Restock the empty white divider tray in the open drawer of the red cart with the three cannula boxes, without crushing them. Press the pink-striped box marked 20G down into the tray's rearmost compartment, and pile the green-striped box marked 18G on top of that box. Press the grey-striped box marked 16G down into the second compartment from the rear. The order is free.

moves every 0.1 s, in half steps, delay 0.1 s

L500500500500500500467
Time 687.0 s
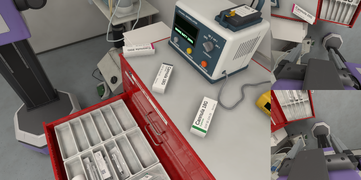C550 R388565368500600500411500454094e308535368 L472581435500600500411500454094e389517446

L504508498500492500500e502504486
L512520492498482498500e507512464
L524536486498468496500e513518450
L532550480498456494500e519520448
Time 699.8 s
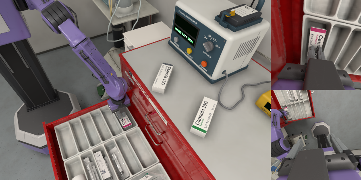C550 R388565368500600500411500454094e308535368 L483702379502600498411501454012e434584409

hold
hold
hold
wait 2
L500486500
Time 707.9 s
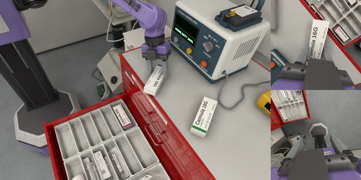C550 R374565361500600500411500454094e294535362 L524631379514596474413524544048e447556435

L476504486500512500500
L482504488500508500500
L484506492
L490504494
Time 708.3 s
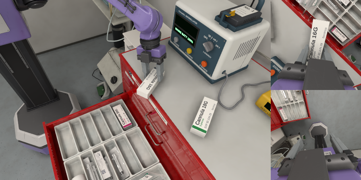C550 R374565361500600500411500454094e294535362 L519631376512596473417524551048e445554434

hold
hold
hold
L500500500500502500514
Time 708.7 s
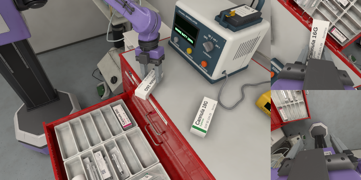C550 R374565361500600500411500454094e294535362 L518632375511596473418524551048e445554434

hold
hold
hold
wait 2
L496480504
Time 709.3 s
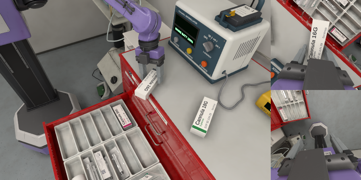C550 R374565361500600500411500454094e294535362 L518632375511596473418524552062e445554434

L490458508e486472506
L478436506502502500500e474456506
L466428500506504498500
L450442489522516494500
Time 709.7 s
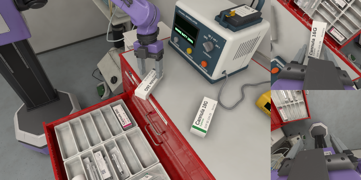C550 R374565361500600500411500454094e294535362 L516625376511596473419524553062e443550435

L438460479536528489500
L426476469548538487500
L423482463552540485500
L425488463552540485500
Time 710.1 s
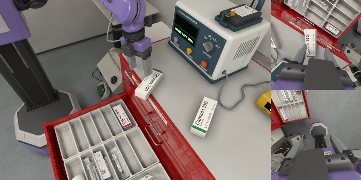C550 R374565361500600500411500454094e294535362 L505617372515599492430516570062e434544429

L432494467552540485500
L444504473550540485500
L458512477548540487500
L472516486550540485500
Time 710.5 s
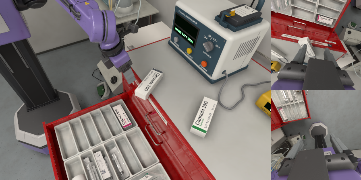C550 R374565361500600500411500454094e294535362 L493616366526595518451497587062e424546417

L484512492552540485500
L490510498552540483500
L496510498552542485500
L496512498550542485500
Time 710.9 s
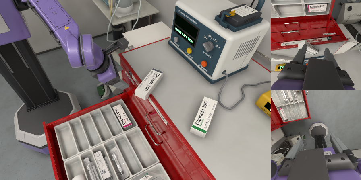C550 R374565361500600500411500454094e294535362 L490619365541583538472472592062e418553409

L498512498550540485500
L500512498550540483500
L502512496552540483500
L502514496552540485500
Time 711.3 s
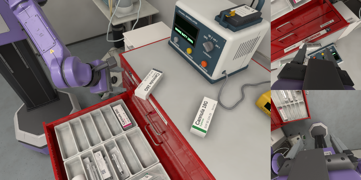C550 R374565361500600500411500454094e294535362 L490621365560564549490446583062e412559403

L502516496550540485500e472526480
L504516496550540485500e482516490
L504518494550540485500e494514494
L506518494550540485500e502510498
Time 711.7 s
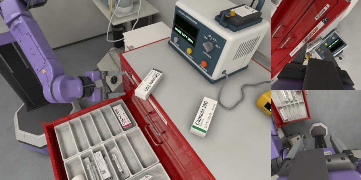C550 R374565361500600500411500454094e294535362 L491624364577541549502422563062e407564400

L506520494550540485500e506510498
L508522494550540485500e510508500
L506522492550540485500e506512498
L506520492546538485500e500512496
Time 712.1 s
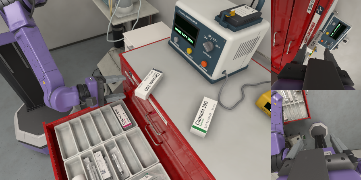C550 R374565361500600500411500454094e294535362 L492627363590520538506406535062e408566399

L506518492540534487500e508512498
L504516492534528489500e508508500
L504514494528522490500
L502512496522518492500
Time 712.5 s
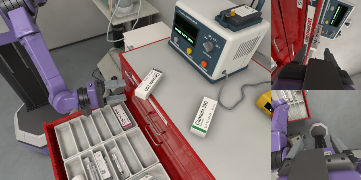C550 R374565361500600500411500454094e294535362 L493631361598505522503401510062e409568399

L502508498516514496500
L500504498508508498500
hold
hold
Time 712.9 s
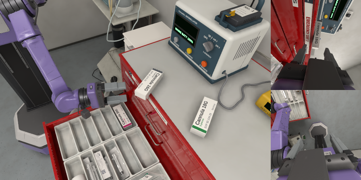C550 R374565361500600500411500454094e294535362 L493632360599500514500400500062e408569399

L514500504500500500481
L530500506
L540500509
L540500507
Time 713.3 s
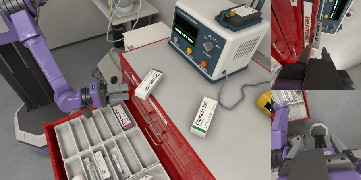C550 R374565361500600500411500454094e294535362 L496632361599500514500400500043e409569399

L534500504500502500500
L528500504
L520500504
L514500504
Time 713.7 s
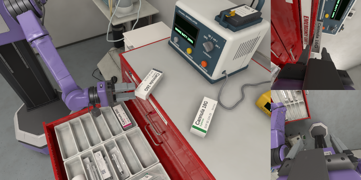C550 R374565361500600500411500454094e294535362 L502632362599500514500400500043e413570400

L510498502
hold
hold
hold
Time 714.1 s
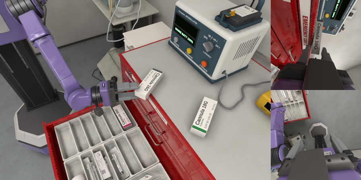C550 R374565361500600500411500454094e294535362 L504632362599500513500400500043e414571400

L498500500500500498497
hold
hold
L500500500500500500497
hold
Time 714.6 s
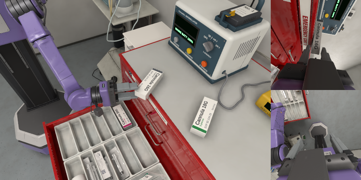C550 R374565361500600500411500454094e294535362 L504632362599499514499400500037e414571400

L500500500500500500497
hold
L500500500500500500497
hold
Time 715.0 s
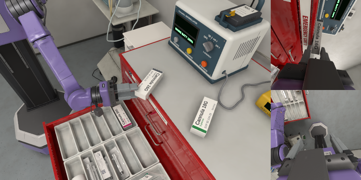C550 R374565361500600500411500454094e294535362 L504632362599499514499400500031e414571400

L500500500500500500497
hold
L500500500500500500497
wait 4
L500476500
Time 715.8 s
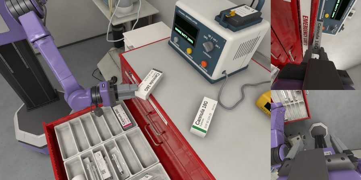C550 R374565361500600500411500454094e294535362 L504632362599499513499400500027e414571400

L502454500498500502500
L508430494488504502500
L516422490474510504500e502432524
L530412480458516505500
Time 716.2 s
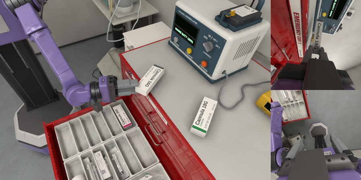C550 R374565361500600500411500454094e294535362 L505624362599501512500400504027e413566401

L544410475448518509500
L554416469444520509500
L556430467444520509500
L552448467444520509500
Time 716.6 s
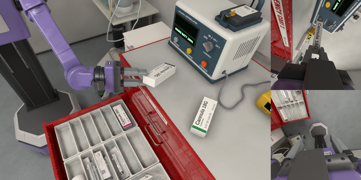C550 R374565361500600500411500454094e294535362 L512609357600508500507406534027e415554407

L550460467442520509500e532484526
L550470469442520509500
L554474467442522507500
L559478465444522507500
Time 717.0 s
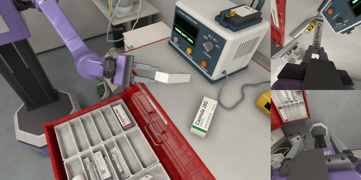C550 R374565361500600500411500454094e294535362 L522602351598511484518425563027e420550412

L561484463444522507500
L559486463444520509500
L555490465442520509500
L555494465444520509500e556546517
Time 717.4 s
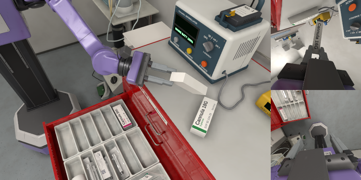C550 R374565361500600500411500454094e294535362 L533598344594507467532455584027e429555414

L555500465446520507500
L554506467452518505500
L550512471458516505500
L542514477466514505500
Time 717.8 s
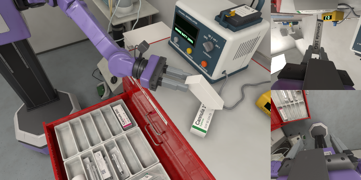C550 R374565361500600500411500454094e294535362 L542598339590500457542481589027e436563416

L532512480472512504500
L522510486478508502500
L514508490484506502500
L508504494
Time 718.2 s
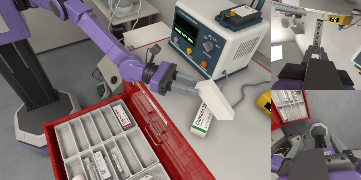C550 R374565361500600500411500454094e294535362 L548600336588494452548497588027e441576416

L502500496496502500500
L500500500
hold
hold
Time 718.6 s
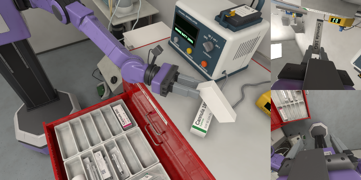C550 R374565361500600500411500454094e294535362 L549601335587493451549499587027e442580416

L498512502
L496524502
L496534502
L496534502498500498500
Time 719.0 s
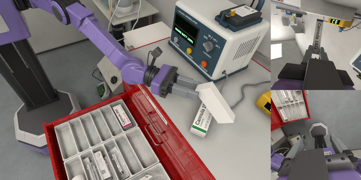C550 R374565361500600500411500454094e294535362 L548603336587493451549499587027e442580416

L496530502
L496522502
L492512506500502500500
L486502510500504500500
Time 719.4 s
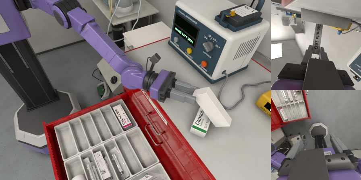C550 R374565361500600500411500454094e294535362 L548609336587492451549500587027e442584416

L478498518500508500500
L474498524500510500500
L468498532500514500500
L463498535500516500500
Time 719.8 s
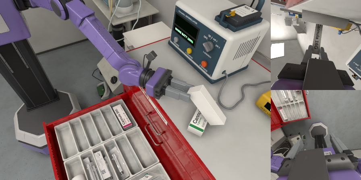C550 R374565361500600500411500454094e294535362 L544609339584492447553500585027e442576417

L457500541500520500500e496430524
L453502545500524500500e468440494
L455502551500526500500e437458457
L457498555500524500500e421482435
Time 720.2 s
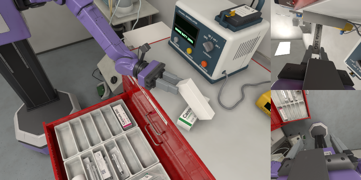C550 R374565361500600500411500454094e294535362 L536609346577492437564500577027e441564421

L461494557500524500500e423502435
L461494557500524500500e439512449
L465494559500524500500e459516463
L467498558500524500500e474514478
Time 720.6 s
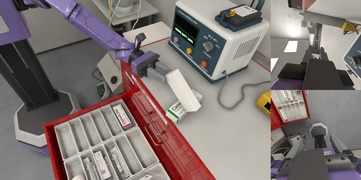C550 R374565360500600500411500454094e294535362 L529609356566493425575500566027e428561410

L471498556500522498500e490512488
L473500552500522498500e502510498
L477498548500520498500e512508504
L481498546500520500500e516506508
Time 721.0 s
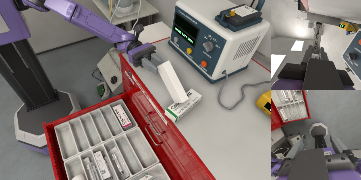C550 R374565361500600500411500454094e294535362 L524609367555493417583499556027e425563408

L483498544498518500500e516504508
L485500542498516500500e520506510
L487500538498514498500e518510508
L489500534500514498500e516512506
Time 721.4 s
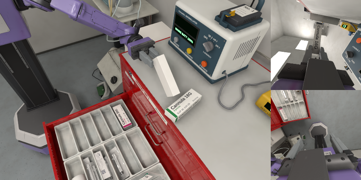C550 R374565361500600500411500454094e294535362 L521609374546493412589500546027e428564409

L492500532500512500500e514514504
L494498528500512500500e514510506
L494498524500510500500e512508506
L494498520500508498500e510508504
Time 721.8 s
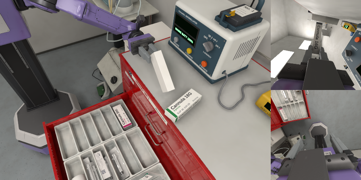C550 R374565361500600500411500454094e294535362 L519609380539493408592500540027e430566410

L496500518500506500500e508510502
L498500514500504500500e508510502
Le506506502
hold
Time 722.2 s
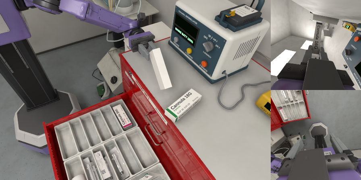C550 R374565361500600500411500454094e294535362 L518609383536493407593499536027e432568411

hold
L500482494500496500500e482504486
L502464484502492502500e460510469
L513450464504486502500e441528453
L521448446506482504500e435548449
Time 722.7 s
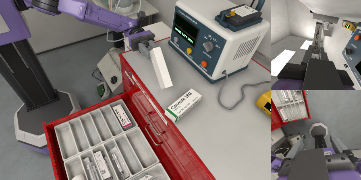C550 R374565361500600500411500454094e294535362 L519606382538493408593500538027e429568409

L533462430506482504500e441562455
L541476423506482504500e458556469
L547490419506482504500
L549492419506480504500
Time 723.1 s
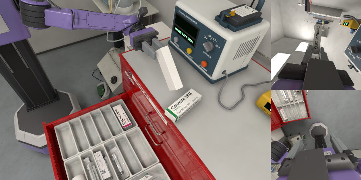C550 R374565360500600500411500454094e294535362 L524599371547498412588500547027e420577401

L549492419508480504500e494542494
Re502504500 L547494419508480504500e498560496
L541510427508482504500e504566500
L533528438506482504500e504562504
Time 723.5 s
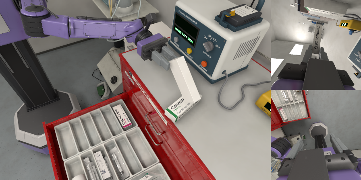C550 R374565361500600500411500454094e294535362 L533598357557504418582500557027e418585400

L519546460504484504500e500550502
L508550478502488502500
L500548492502492502500
L498534496
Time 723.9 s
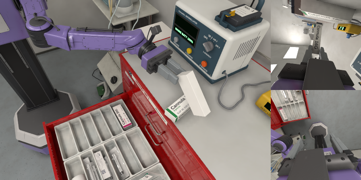C550 R374565361500600500411500454094e294535361 L537605348564508424576500564027e418595400

L494520504
L490508512
L486500520
L480498524500502500500
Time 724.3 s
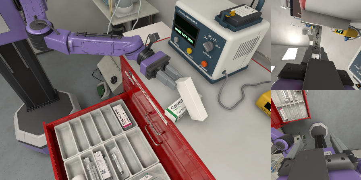C550 R374565361500600500411500454094e294535361 L536609349565509425576500565027e417596400

L478498530500506500500
L475498536500512500500
L475500544500516500500
L473500546500518500500
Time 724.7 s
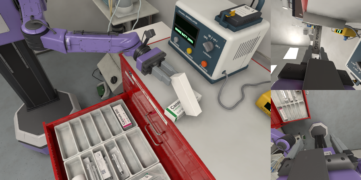C550 R374565361500600500411500454094e294535361 L532609354563509423578500563027e414595399

L475500550500516500500
L475498548500516498500e508492502
L477500548500516500500e512496504
L479500544500516500500e520490506
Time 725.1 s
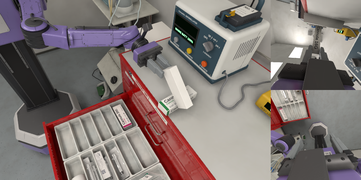C550 R374565361500600500411500454094e294535361 L528609362555509417584500555027e415593399

L483500542500516500500e522490508
L485498540500514500500e524484508
L487500538500514500500e520486508
L487500536500512500500e520490508
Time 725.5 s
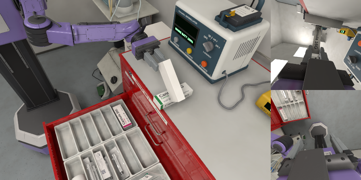C550 R374565361500600500411500454094e294535361 L525609369546508412588500547027e418591400

L490498532500510500500e520492508
L490500530500510500500e516502508
L492500526500510500500e516506508
L494500524500508500500e516506508
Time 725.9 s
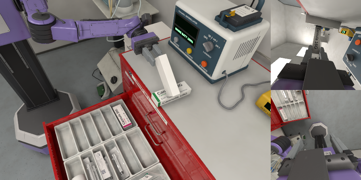C550 R374565361500600500411500454094e294535362 L523609375541508409591500541027e421590401

L496500520500506500500e512502506
L496498518500506500500e512498506
L496498514500506500500
L496498512
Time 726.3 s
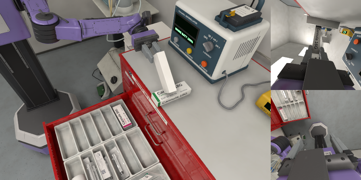C550 R374565361500600500411500454094e294535361 L522609379536509407593500536027e423590402

L498498508
L498500504500502500500
hold
hold
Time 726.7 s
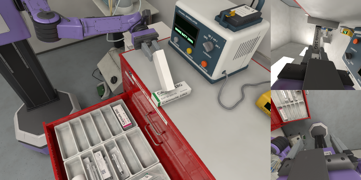C550 R374565361500600500411500454094e294535361 L521609381535509407594500535027e424590403

hold
L492480510
L482466518498498500500
L474466520488490504500
